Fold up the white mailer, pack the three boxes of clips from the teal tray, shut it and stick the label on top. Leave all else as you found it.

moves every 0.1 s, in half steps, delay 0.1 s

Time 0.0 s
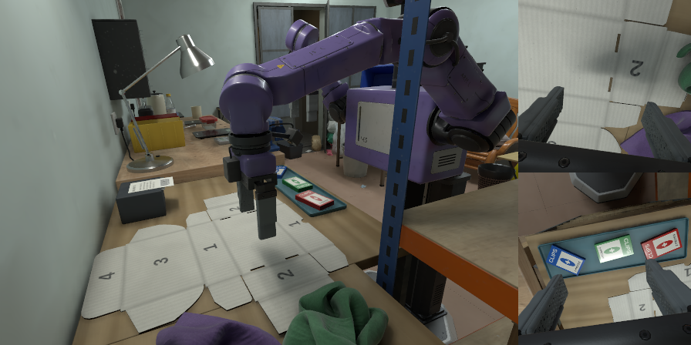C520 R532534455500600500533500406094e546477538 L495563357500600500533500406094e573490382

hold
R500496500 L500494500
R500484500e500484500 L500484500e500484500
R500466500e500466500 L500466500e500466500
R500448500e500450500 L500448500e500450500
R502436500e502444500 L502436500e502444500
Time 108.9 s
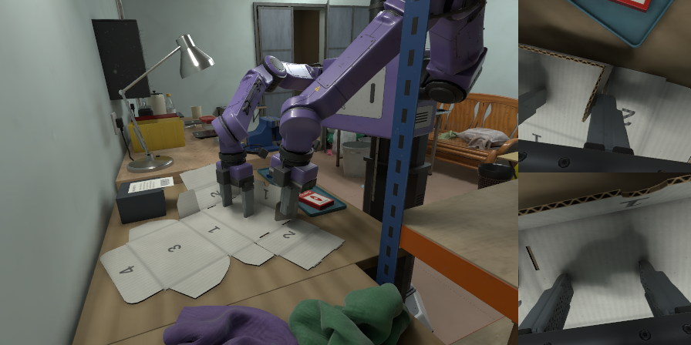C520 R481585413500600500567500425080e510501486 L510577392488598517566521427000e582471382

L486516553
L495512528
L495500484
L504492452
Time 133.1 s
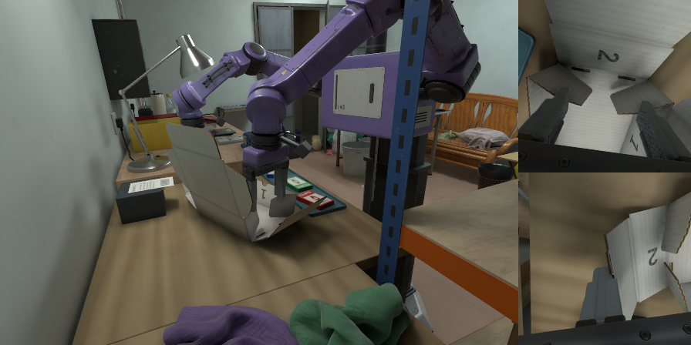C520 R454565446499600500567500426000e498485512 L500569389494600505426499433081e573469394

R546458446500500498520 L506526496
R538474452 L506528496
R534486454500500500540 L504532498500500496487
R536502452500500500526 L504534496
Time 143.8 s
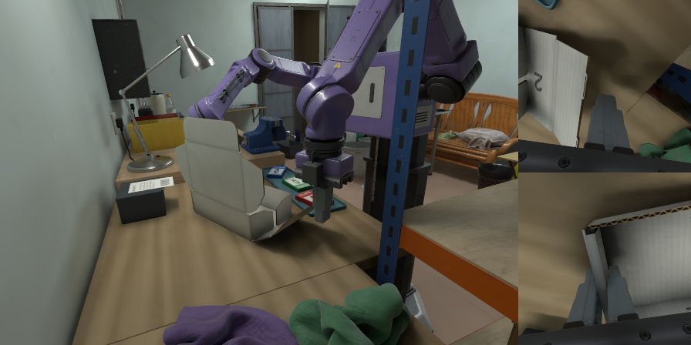C520 R466579428500600500570499428013e502494498 L527569366500600500570500429000e577458403

hold
L481496521
L464488540
R500506500 L448470556
L445456559
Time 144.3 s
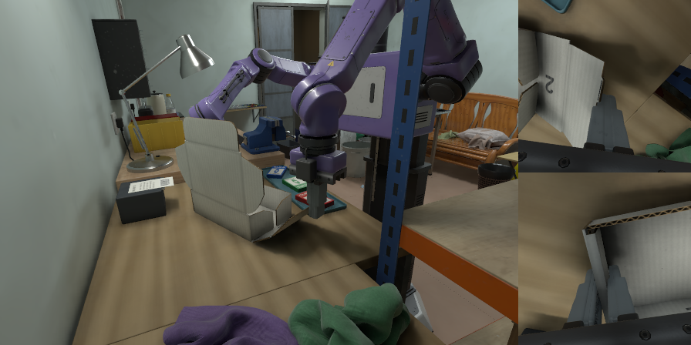C520 R466579428500600500570499428013e502494498 L522566373500600500570500429000e576458406

L446454554
L452462548500498500520
L458474540
L460486538500500500540
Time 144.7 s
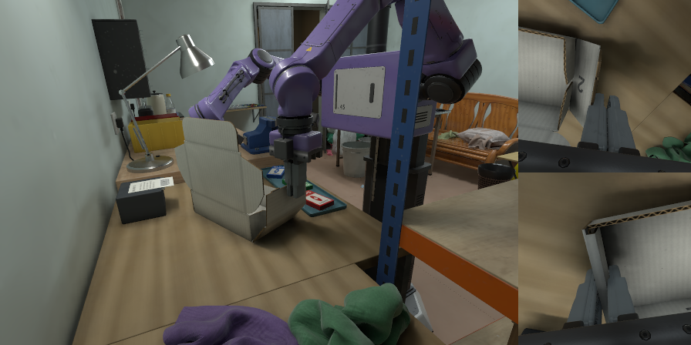C520 R466579428501600500570499428013e502494498 L514560380500600500571500430020e575457412

L458500540500500500526
L456516544504500504520
L456536544517500517500
L458552540531500531506
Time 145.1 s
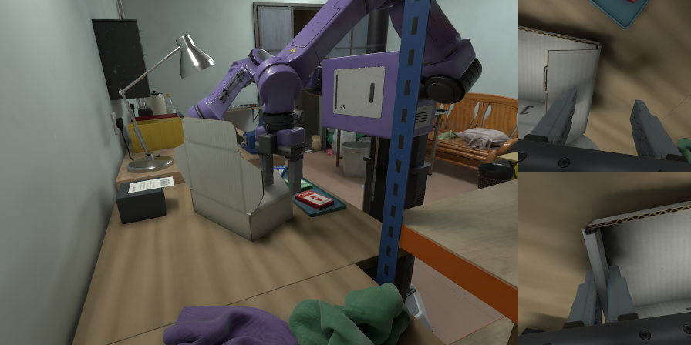C520 R466579428501600500570499428013e502494498 L507562388498600503571504429065e572459414

R500506500 L469560529529500529500
L481560519517500517497
L488552511498500498500
L492546506481500483484
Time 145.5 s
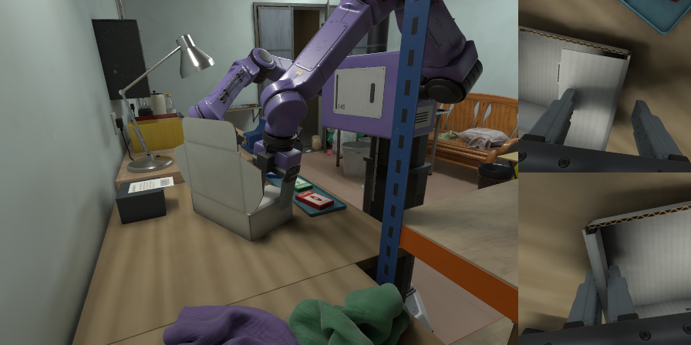C520 R466579428500600500570500428013e502494498 L503571392486598515569520431068e571463405

R500506500 L498534500471500471500
L506526494464500464497e449538576
L512520489462500462500e457542560
L511518487464500464496e464544540
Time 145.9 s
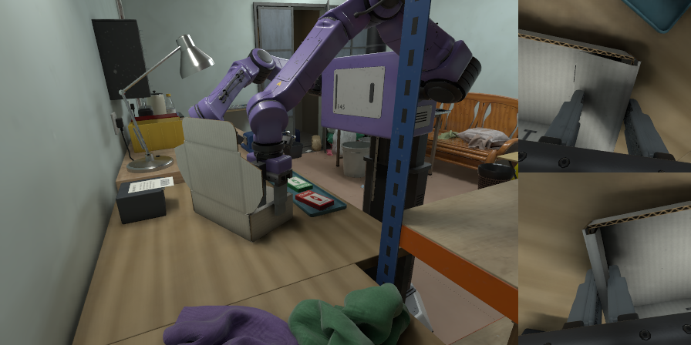C520 R466579428501600500570499428013e502494498 L503577391507599493570490430045e562469417

L509518488475500475500e477534517
L509516488487500487487e490518496
L508512490500500500500e505500476
L504510496510500510492e514488463
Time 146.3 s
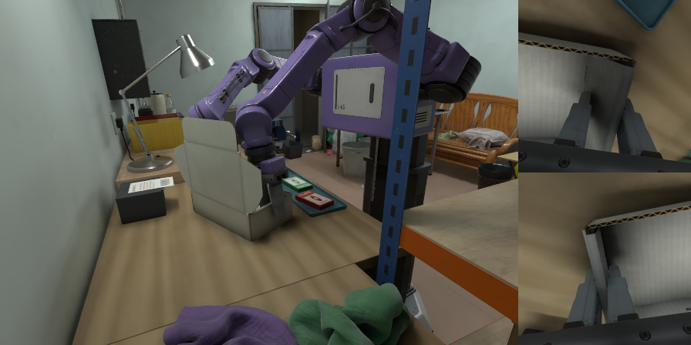C520 R466579428501600500570499428013e502494498 L505578390515598485569479431033e560473418

R500506500 L502510498515500515500e520482457
L504510496517500517490
L506508494519500517490
L506508494519498517490
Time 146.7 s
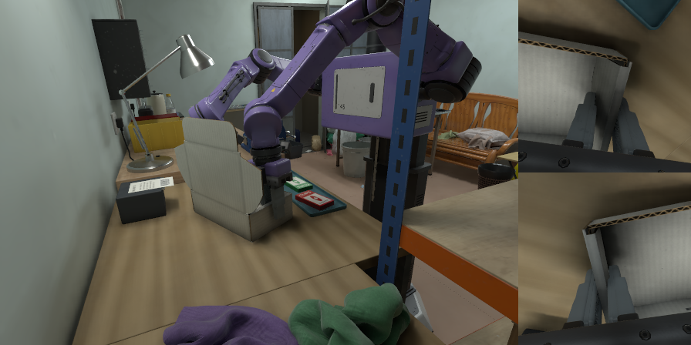C520 R466579428501600500570499428013e502494498 L505578390504600495570494429021e564469410

L506506496515498511490
L504506496506498506492
hold
L504506494498500498500
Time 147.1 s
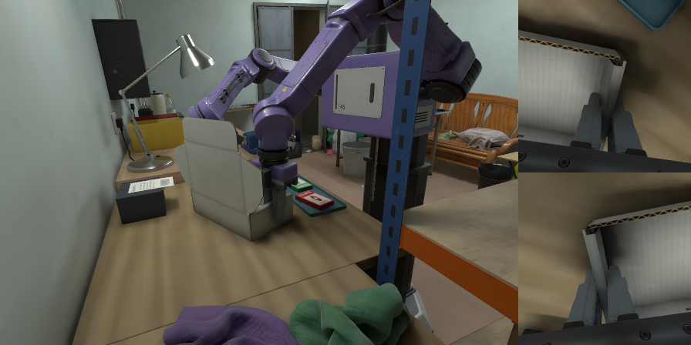C520 R466579428501600500570499428013e502494498 L505579389498600502571502429014e567468405

L509504488489504488500
L517500479479510479524
R498506500 L519494469465530468500
L513484467452550462540e474516553
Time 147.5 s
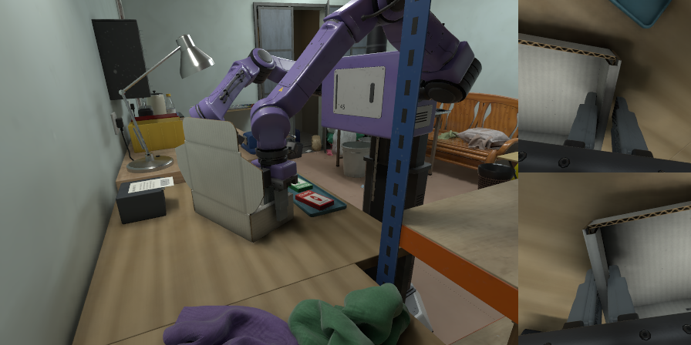C520 R466579428500600500570500428013e502494498 L508578386510599488562484423052e564469410

R496506502 L497472474446570462528e480514539
L483468479444580464523e489510521
L473470485449590472500e496504502
L466478496459596478506e506494494
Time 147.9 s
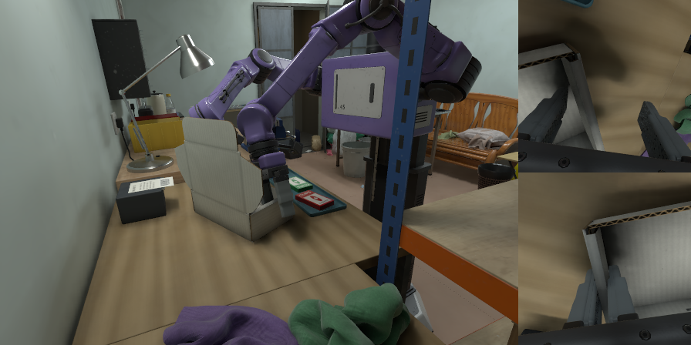C520 R466579428501600500570499428013e502494498 L506574383515588455522453415085e561471415

L464484504471598485500e514482491
L466492512483594487500e520476493
L475498513493584488500
L483504513499572488500
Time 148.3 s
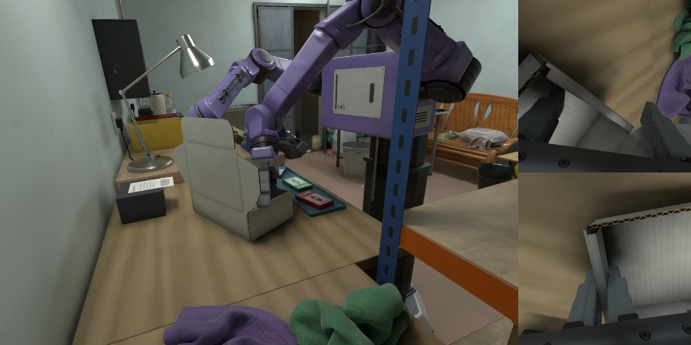C520 R466579428501600499569499428013e502494498 L500572385489581442467442425091e564468414

L494514506504548490500
R498506502 L504522498508524490495
R498506502 L508528494508508492500
L510530490506500494496
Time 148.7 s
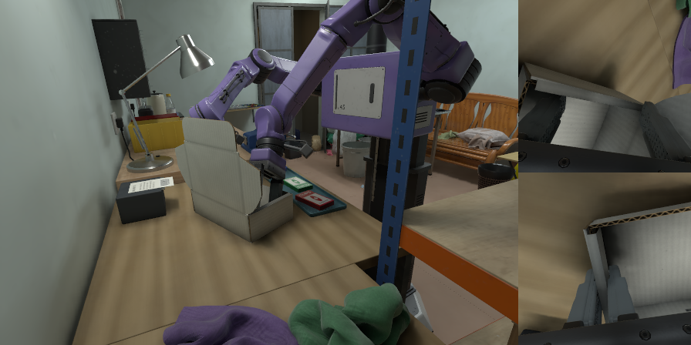C520 R466579428501600499569499428014e502494497 L499574386484583447453447430086e565468410

L510530490
L510532490
L510532492504498494500
hold
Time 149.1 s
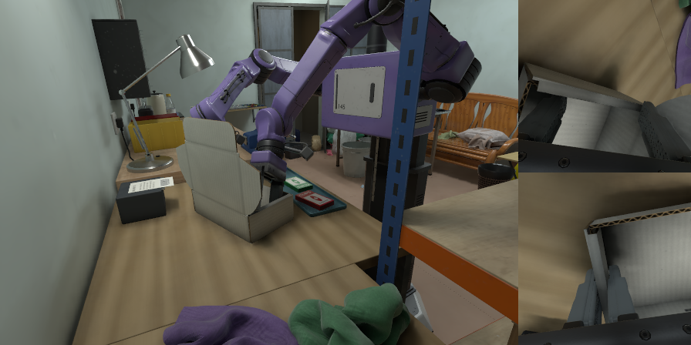C520 R467579428501600499569499428014e502494497 L499575386483582446453445431086e565468411

L508532494
L506532494
L504532496
hold
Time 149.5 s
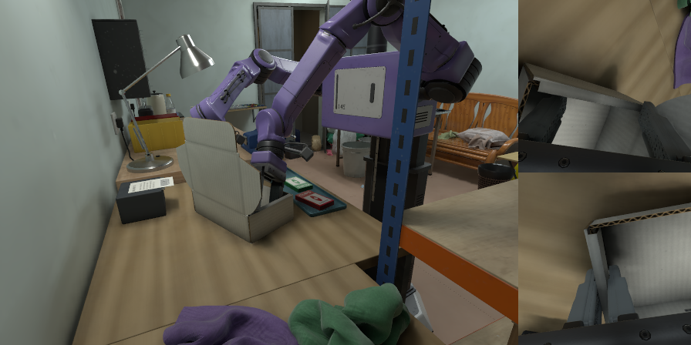C520 R467579428501600499569499428014e502494497 L499575386483582445454444431086e564468412

hold
R498506502502498502500 L509512486512478495500
R502506500502500502500 L511494477510462500500e503504478
L513482475506462502500
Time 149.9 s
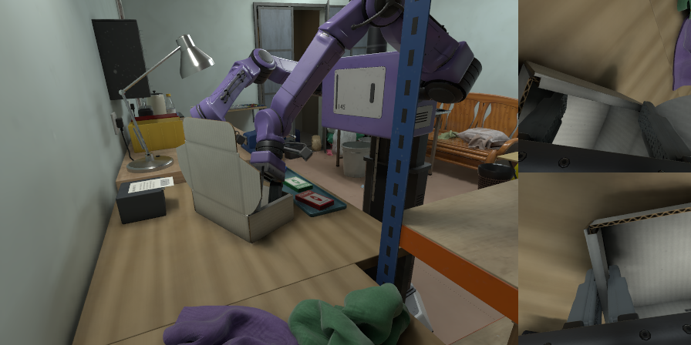C520 R467579428500600500569499427014e502493497 L499574385487582444460444427084e564469412

L509478482498480504506
R502506500 L502482494496514500500
L496494506496538494500
L498512504504536490500
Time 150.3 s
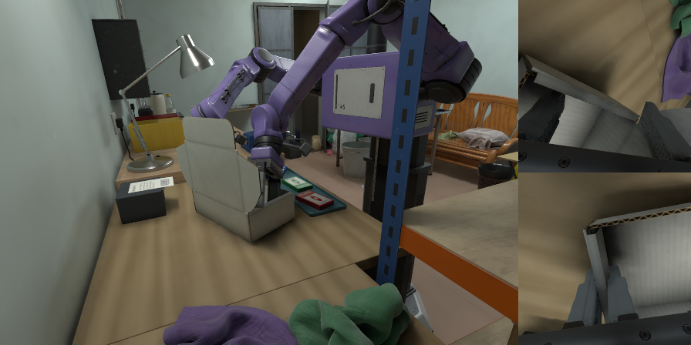C520 R468579427501600500568499427014e502493497 L499571384486581443460443428090e566467412

L504528496510522490494
L510534492510508492500
L510532490
L510530492
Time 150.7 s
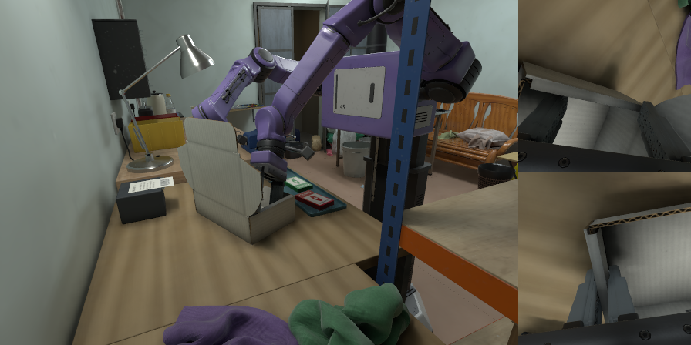C520 R468579427500600500568500427014e502493497 L499574384483584448452447430084e566467408

R494506506 L508534492
R492506506 L508534492
hold
L506532496
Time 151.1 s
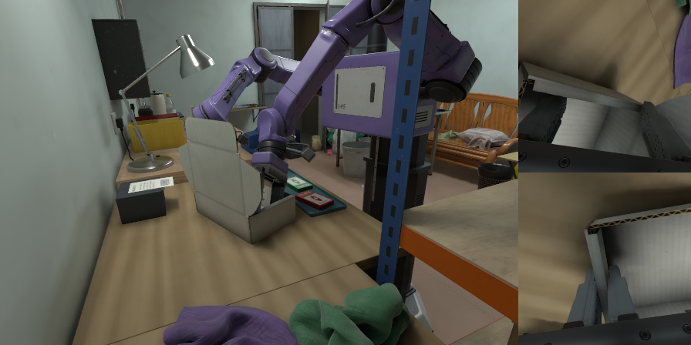C520 R469579427500600500568499426014e502493497 L499575384481582446452444432086e565468410

L504532498
hold
hold
R496506502500500500500 L507512488510480496500e501512474
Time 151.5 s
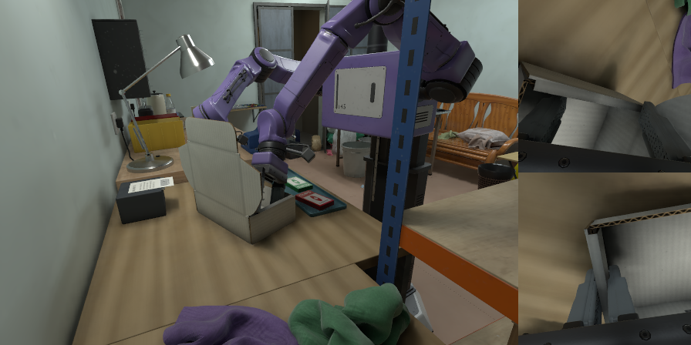C520 R469579427500600500568499426014e502493497 L499575384482581445453444432086e565468411

R502506500500502500500 L513494479510462500500
L515482477506462502500
R502506502502500502500 L511478481498480502506
R502506500 L504482494494514498500
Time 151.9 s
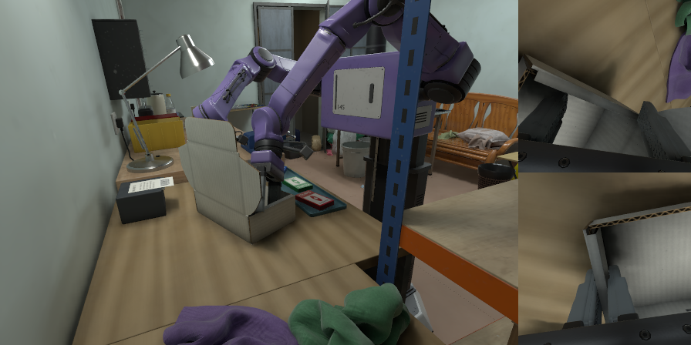C520 R469579427501600499566499425014e502492498 L500572382489582444465444425086e565468411

L498494504496538494503
L500512502504538490500
L508528494510522490493
L511536487510508492500
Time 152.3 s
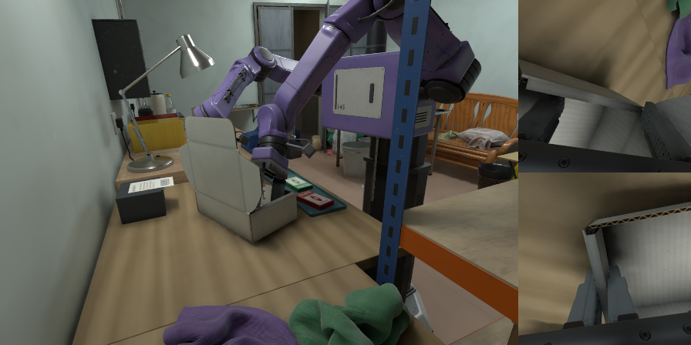C520 R470579427501600499566499425014e503492497 L499573383482583447451446432090e567466408

L511534487
R494504506 L510530490
L510536492
L510536492
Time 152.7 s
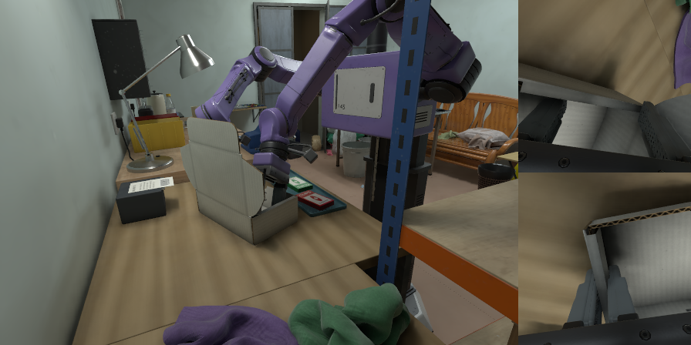C520 R470579427500600499566499425013e503492496 L500575382480583448450446432085e566467408

R490504506 L510534494
L506532498e493520478
L502532500508498490500e493520476
L502532502e493520478
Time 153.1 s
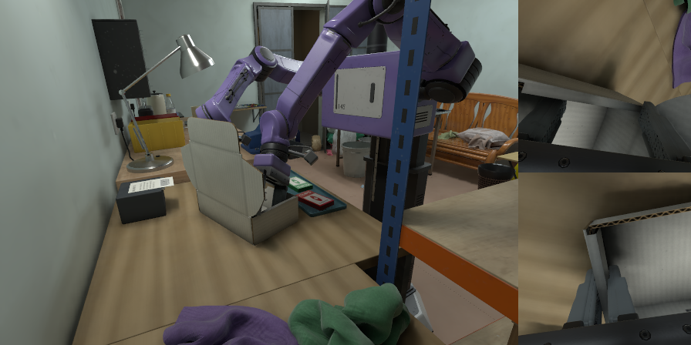C520 R470579427500600499566499425013e503492497 L499575382480582446451444434086e565468409

Le495518480
hold
hold
hold
L502514504512504493500
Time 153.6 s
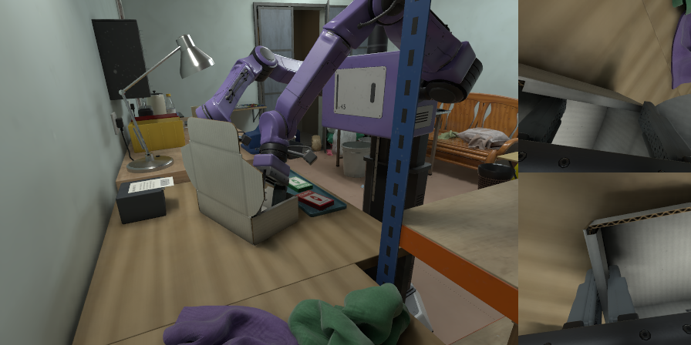C520 R470579427500600500566499425013e503492497 L499575382481581445451444434086e565468409

L500496510514506493500
L501472520
L503450530
R498504500 L508426538
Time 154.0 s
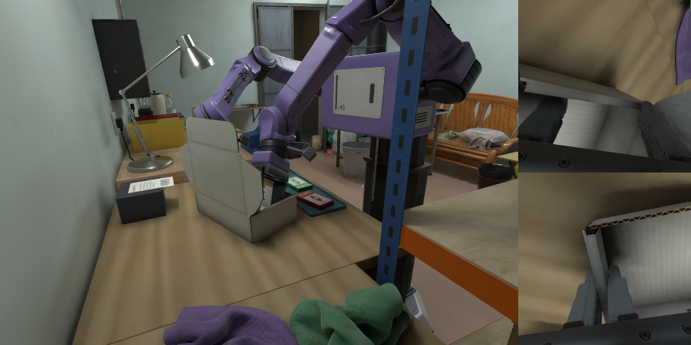C520 R469579427500600500566500425013e502492497 L499570386481584450448448432083e568465408

L512416538e542454502
L525412517e556450494
R502504500 L538416488500500500460e567450481
R508500506500502500500 L549426466500500500460
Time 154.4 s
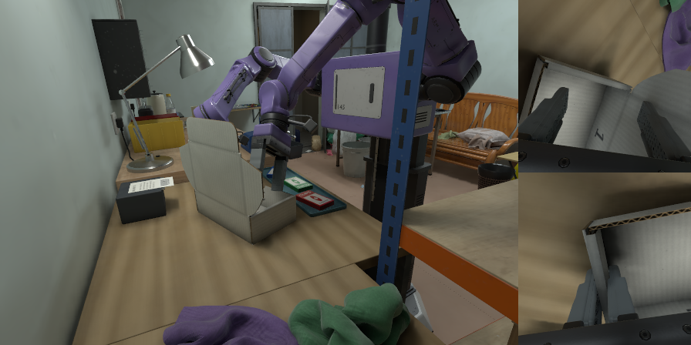C520 R469579427500600500566500425013e503492497 L503557389481585450447449432083e577456407

R519498513500508500500 L546442458500498500460
R531496529500518500500 L533464469500498500476
R542496540500526502500
R550498548500532500500e504442536
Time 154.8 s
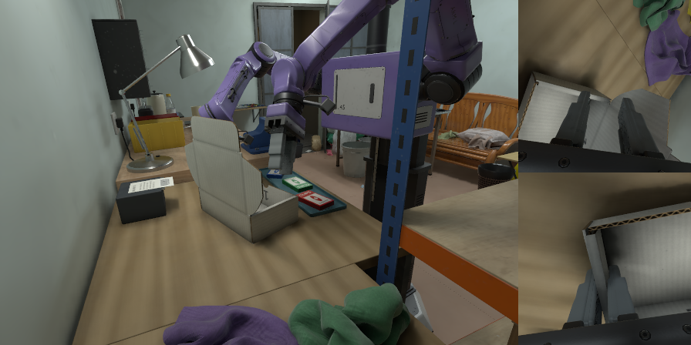C520 R474579431500600500559500419013e503486500 L509549383481585450448448432030e586451404

R552500550500534500500e505448532 L500500502500500498500
R544504542500528498500
R533506531500520498500
R519506517
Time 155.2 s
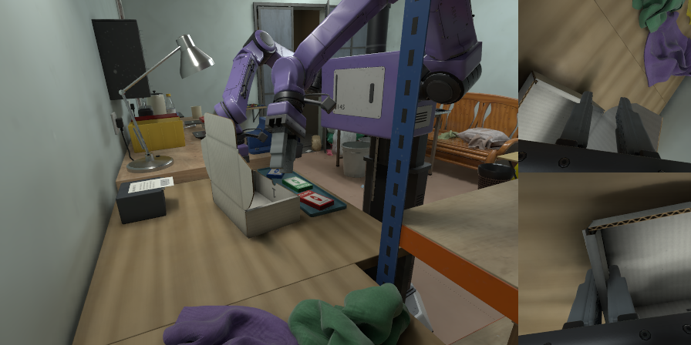C520 R482579438500600499544499410013e504478505 L509549383482585450447449432030e586452404

R508504508502504500521
hold
L498500500
hold
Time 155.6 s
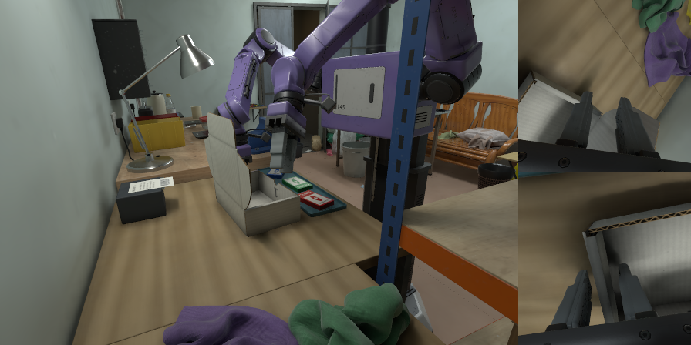C520 R483580439500600500542500409034e504477505 L509549383482585450447449432030e586452404

R500496500
R500476500
R500452500
R504422504498498500500
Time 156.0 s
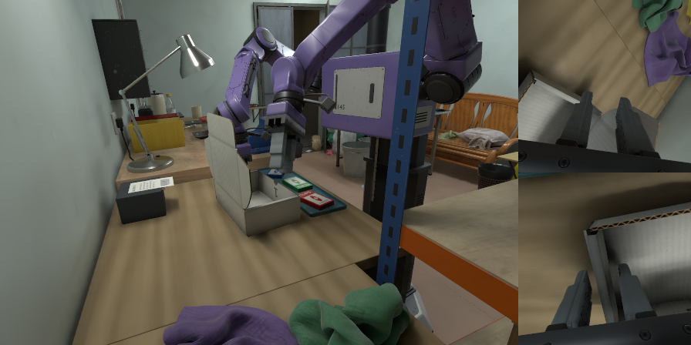C520 R482576439500600500542500409034e505476506 L509549383482585450447449432030e586452404

R513406515498492500500
R534418545498474502500e513440569
R557446576496454504536e510442594
R576474599496440504500e507450612
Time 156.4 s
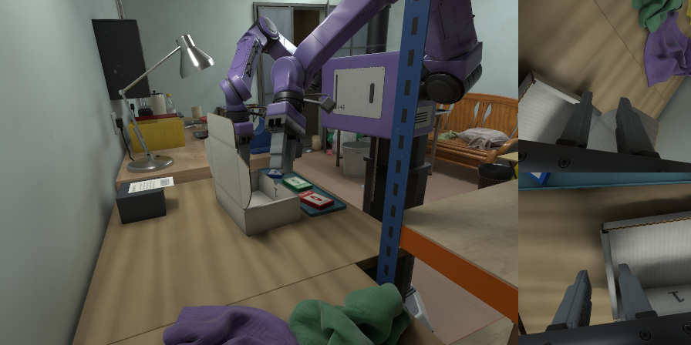C520 R487562445499600498553499415039e507466517 L509549383482585450447449432030e586452404

R583492608494436504500e509462616
R585502608494436504500e509474616
R583510606494436504500e509486612
R581516601496438504500e507498606 L502500498
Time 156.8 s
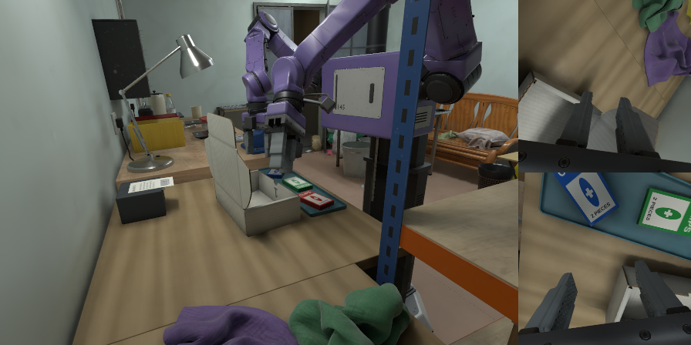C520 R501562464497600493581499441070e509460537 L509549383482585450447449432030e586452404

R576522595496442504500e506506596
R559536571498456504500e499512562
R538544546498472502500e493514526 L500500502
R519536523500486500500
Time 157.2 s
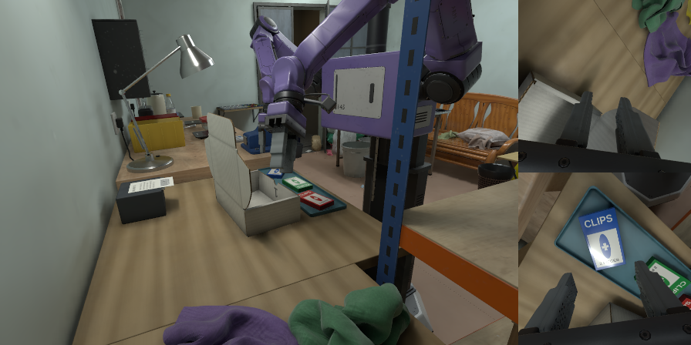C520 R513568478496599490595500468070e509461549 L509549383482585450447449432030e586452403

hold
R502506502
hold
L500498500
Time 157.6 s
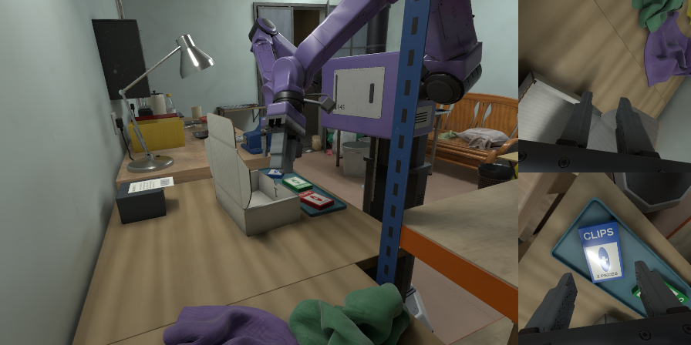C520 R513569478497599490595500469070e509462549 L509549383482585450447449432030e586452404

hold
L498498496
L496496490504500494500
L491490480507500486500e493510484
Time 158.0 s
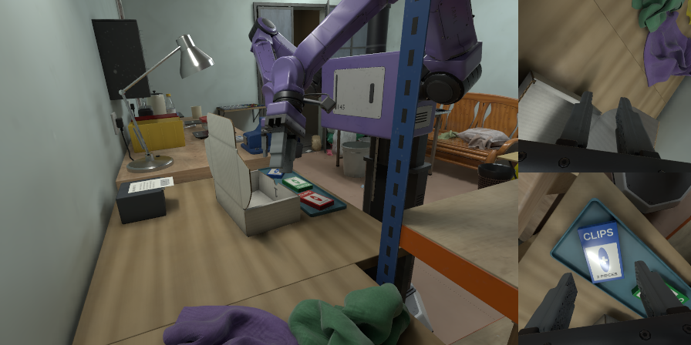C520 R513569478497599490595500469070e509462549 L509548383482585451447450432030e586452403

L487486473515502477500e487516479
L482482467523506473500e483522477
L477478469535514470500e483528471
L473472473545522472500e481534467
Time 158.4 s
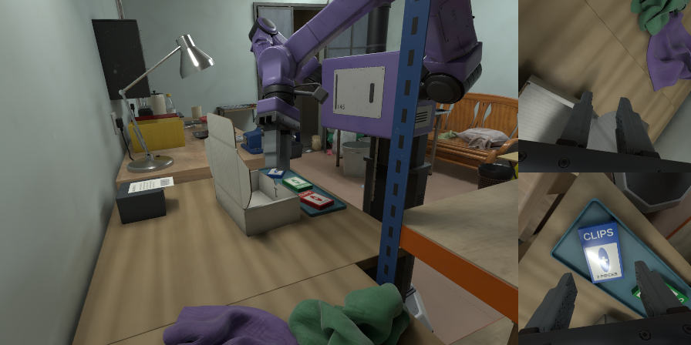C520 R513569478497599490595500469070e509462549 L505545377496594465437471428030e583455399

L469466479553530480500e480536465
L465460484558538489500e482536465
L461454488556544499500e482536467
L462452490552546510500e485534471
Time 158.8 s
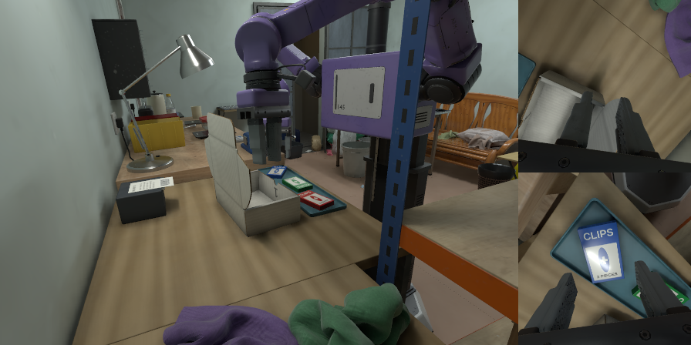C520 R513569478497599490595500469070e509462549 L499538374499600498420498440030e580462393

L466454492543544516500e489528476
L472462493533536517500e491524482
L482472497521524513500e495516488
hold
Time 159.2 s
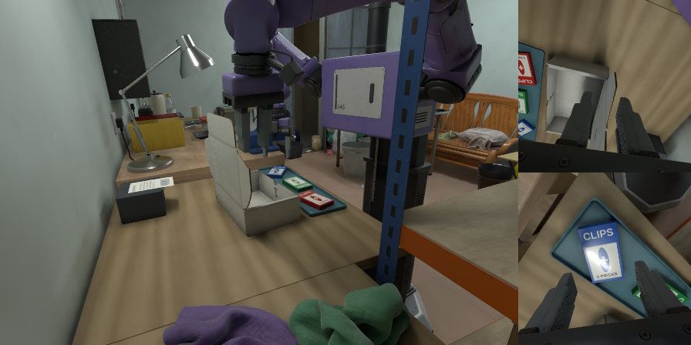C520 R513569478497599490595500469070e509462549 L495532373492598518410501457030e578466389

L496494500
hold
hold
hold
hold
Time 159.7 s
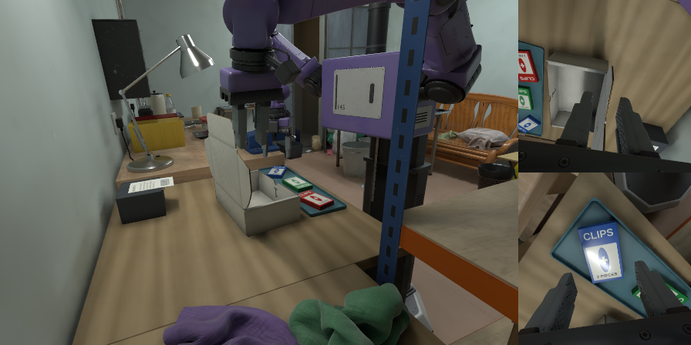C520 R513569478497599490595500469070e509462549 L494531373491598519410500457030e578467389

hold
L502500500
L504498502
hold
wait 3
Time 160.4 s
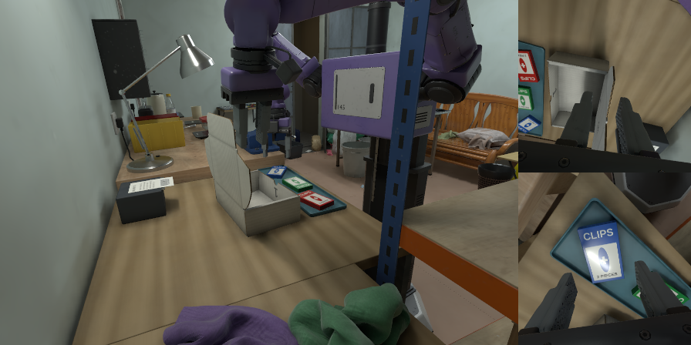C520 R513569478497599490595500469070e509462549 L495531373491598519410500457030e579466389

R500518502
R500536502
R502554504
R500562502
R502562504e476522459
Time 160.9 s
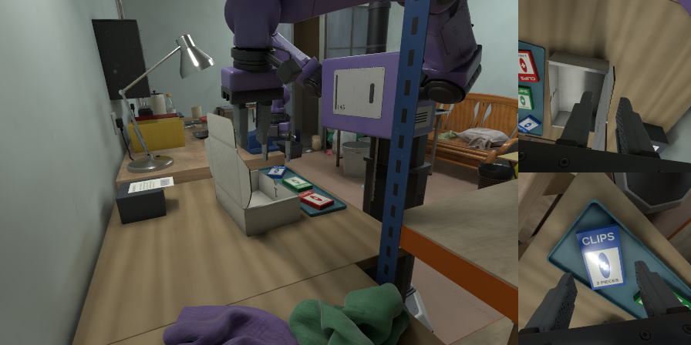C520 R513576479497599490595500469070e506464543 L495531373491598519410500457030e579466389

R502554502
R502536502 L500500500
R500516502500500500479
hold
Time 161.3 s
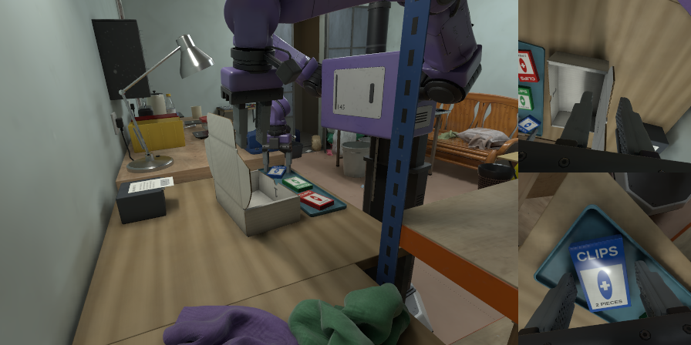C520 R513584479497599490595500469070e503467538 L495531373491598519410500457030e578466389

hold
hold
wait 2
R500496500
R500476500
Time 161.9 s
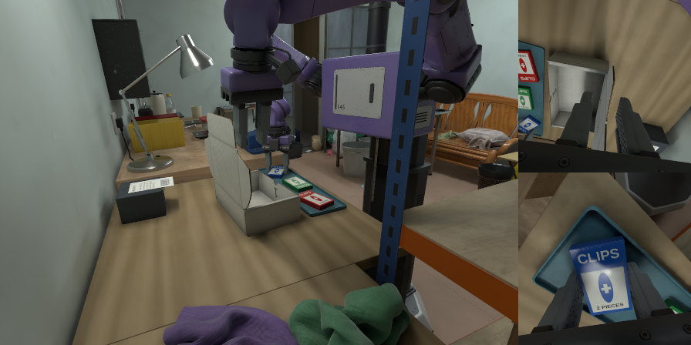C520 R513584479497599490595500469053e504466539 L495531373492598519410500457030e578466389

R500452498500498500500
R495428482500494500500
R488416462500488500500e515486531
R477428427500476500500e498502494
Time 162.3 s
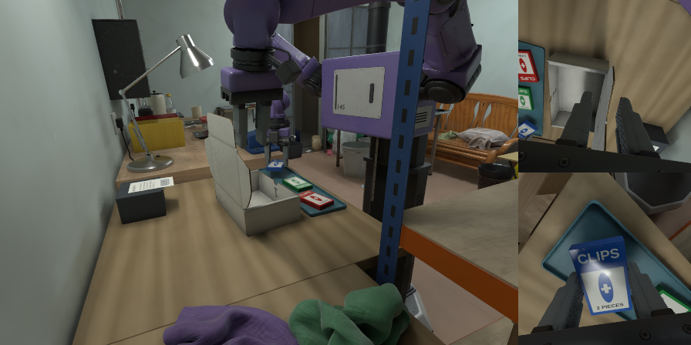C520 R513574477497599490596500472053e507463544 L495531373491598519410500457030e578466389

R467446395500466500500e480518455
R460466372500458500500e471530423 L500502498
R458474364498456500500e470538413
R460482366498456500500e474544409
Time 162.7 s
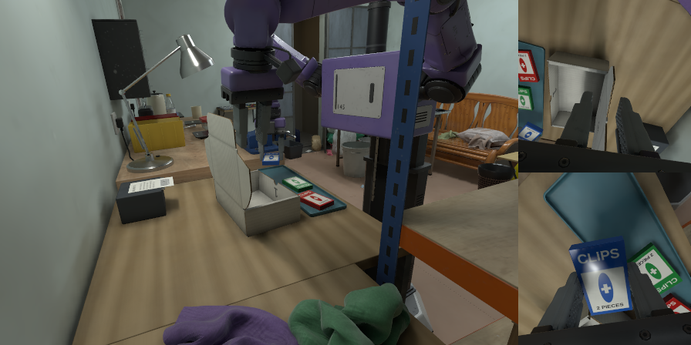C520 R506566457499600490600500494053e503467534 L495531373491598519410500457030e579466389

R460486370498458500500e480550409
R460494374498458500500
R458500374498460500500
R458502376498460500500
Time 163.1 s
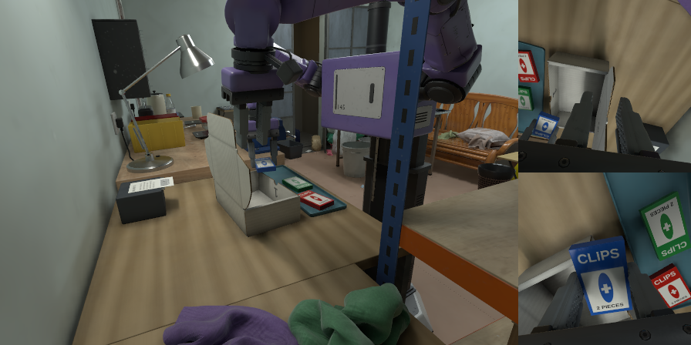C520 R499564435503600491598499519053e500476517 L495531373491598519410500457030e579466389

R461504380498462502500
R467504397498466502500 L500500500
R474504419498474502500
R484502451498484502500
